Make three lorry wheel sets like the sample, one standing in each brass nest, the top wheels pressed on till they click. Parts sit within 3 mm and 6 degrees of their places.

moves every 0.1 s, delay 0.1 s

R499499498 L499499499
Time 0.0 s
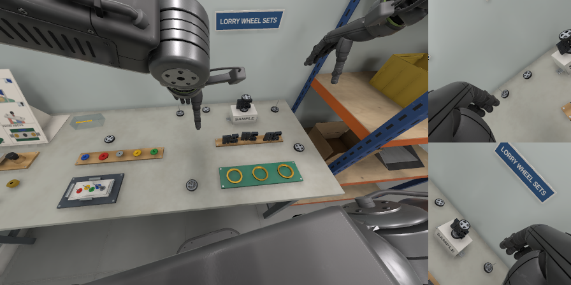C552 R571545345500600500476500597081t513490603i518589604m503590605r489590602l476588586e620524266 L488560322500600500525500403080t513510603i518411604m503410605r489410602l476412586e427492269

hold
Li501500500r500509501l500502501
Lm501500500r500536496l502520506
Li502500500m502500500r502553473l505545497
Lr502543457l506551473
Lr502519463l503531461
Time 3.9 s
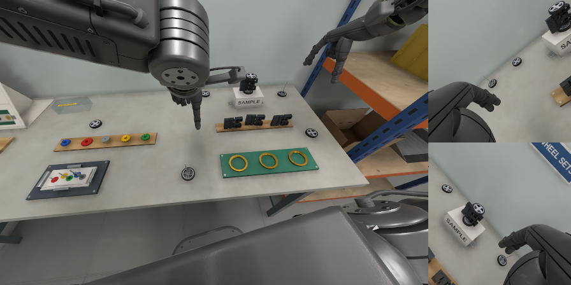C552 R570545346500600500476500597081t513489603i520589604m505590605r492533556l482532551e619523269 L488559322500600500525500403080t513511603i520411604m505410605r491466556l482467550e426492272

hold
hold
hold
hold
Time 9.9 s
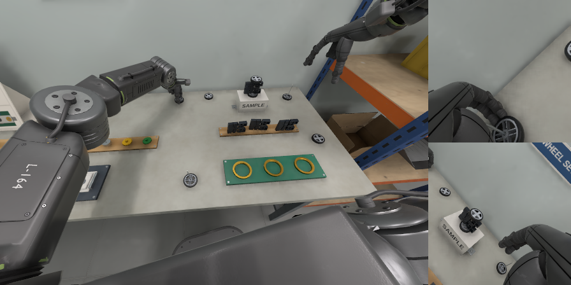C553 R571545345500600500476500597081t513489603i520589604m505590605r492533556l482532551e620524265 L460602394500600500506500400036t513485604i520437605m505437605r492466553l482467548e436546300

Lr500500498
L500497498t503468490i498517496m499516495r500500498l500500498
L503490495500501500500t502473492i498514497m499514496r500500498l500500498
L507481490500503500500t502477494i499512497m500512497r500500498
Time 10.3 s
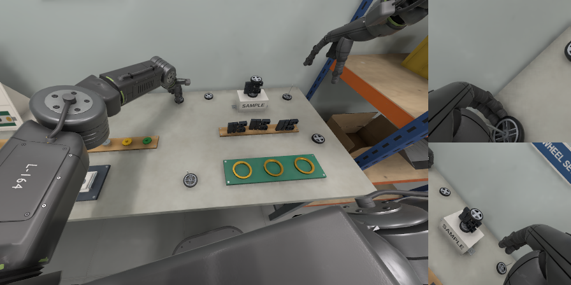C553 R571545345500600500476500597081t513489603i520589604m505590605r492533556l482532551e620524265 L460601394500600500506500400036t513486605i520437605m504437605r492466551l482467545e436546299

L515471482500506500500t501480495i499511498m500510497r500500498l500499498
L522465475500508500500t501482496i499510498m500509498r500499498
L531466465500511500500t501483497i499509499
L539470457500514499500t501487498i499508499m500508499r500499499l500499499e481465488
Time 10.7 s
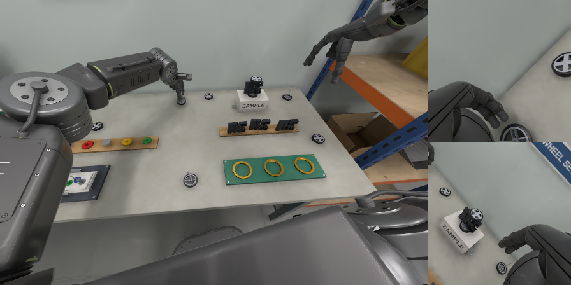C553 R571545345500600500476500597081t513489603i520589604m505590605r492533556l482532551e620524265 L466592387499600500498500400014t514471602i519445604m505445603r492466548l482466544e430537297

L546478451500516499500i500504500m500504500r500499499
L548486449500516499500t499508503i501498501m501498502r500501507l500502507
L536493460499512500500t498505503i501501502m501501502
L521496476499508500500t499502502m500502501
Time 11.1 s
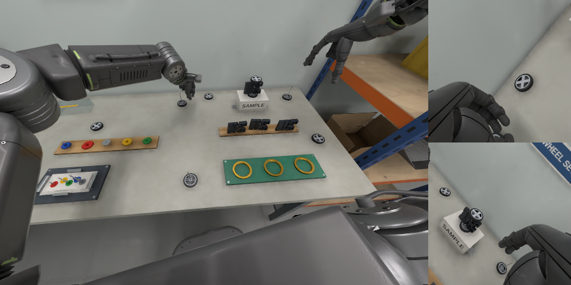C552 R571545345500600500476500597081t513489603i520589604m505590605r492533556l482532551e620524266 L480586373500600501482501402014t513473604i520446605m505446605r492467553l482468548e426528294

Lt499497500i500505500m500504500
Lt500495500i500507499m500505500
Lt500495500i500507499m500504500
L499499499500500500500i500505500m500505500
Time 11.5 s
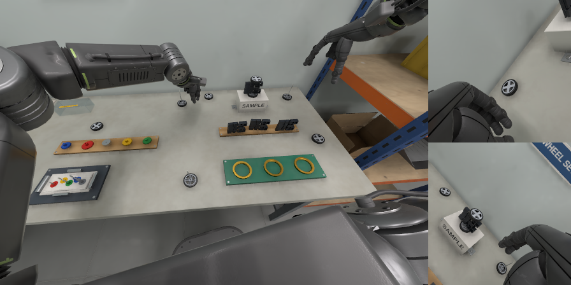C553 R571545345500600500476500597081t513489603i520589604m505590605r492533556l482532551e620524265 L482586371500600500479500402004t513469604i520454605m505452605r492466555l482468550e426527294

Lt500501500i500500501m500498500
L494498504t500509500i500489500m500491500
L488498509500501500500t500515500i500484500m500486500
L478497518500503500500t500518500i500481499m500483500
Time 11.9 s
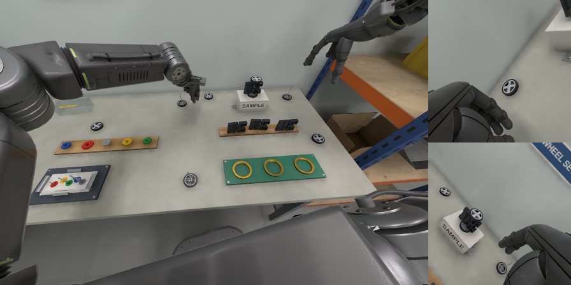C552 R571545345500600500476500597081t513489603i520589604m505590605r492533556l482532551e620524265 L481586372500600500479500402017t513475605i520446606m505445605r492466555l482468550e425528294

L470495525500504500500t500518500i500481500m500483500
L466495529500504500500t500517500i500483500m500484500
L465495529500504499500
L469496526501504499500
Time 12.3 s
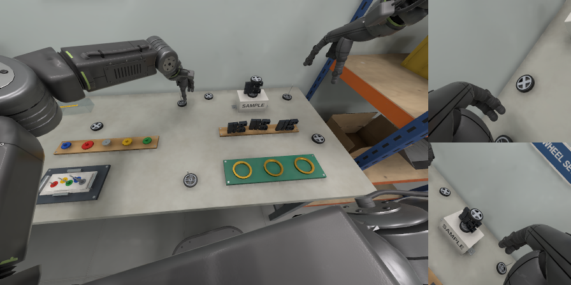C553 R571545345500600500476500597081t513489603i520589604m505590605r492533556l482532551e620524265 L472584381500600499474499403058t513496605i520425606m505425605r492466555l482468550e425533295

L475496521501503500500m500498500
L481497515501502500500
L487498509
hold
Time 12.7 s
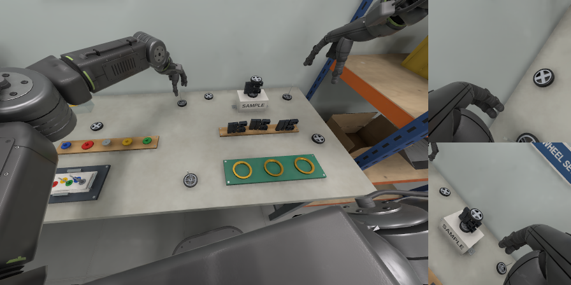C553 R571545345500600500476500597081t513489603i520589604m505590605r492533556l482532551e620524265 L465584387500600500472500404062t513498605i520424605m505423605r492466555l482468550e426537296

L496499501
L498499500
hold
hold
hold
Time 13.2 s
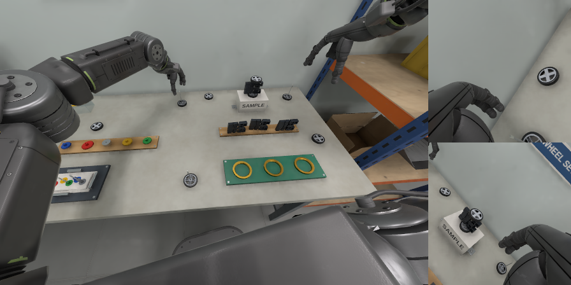C553 R571545345500600500476500597081t513489603i520589604m505590605r492533556l482532551e620524265 L464584388500600500472500404062t513498605i520424605m505423605r492466555l482468550e426538296

L500510499500501500500
L500521499
L499533499e502514503
L499538499
L499537498
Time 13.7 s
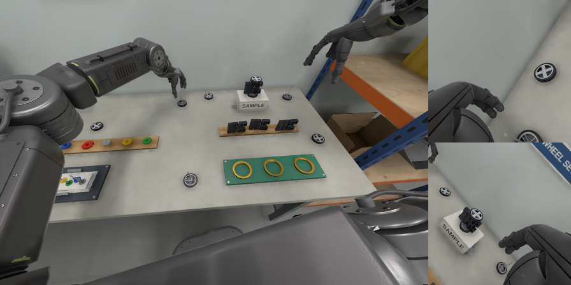C553 R571545345500600500476500597081t513489603i520589604m505590605r492533556l482532551e620524265 L464590388500600500471500404062t513498605i520424605m505423605r492466555l482468550e427541297

L500532498
L500524498
L499516499
L499509499
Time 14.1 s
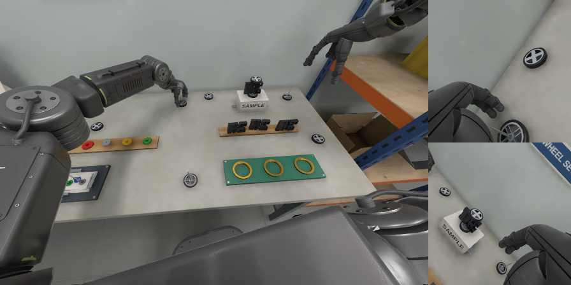C553 R571545345500600500476500597081t513489603i520589604m505590605r492533556l482532551e621524265 L464600388500600500471500404062t513498605i520424605m505423605r492466555l482468550e427546297

L499504499
hold
hold
hold
hold
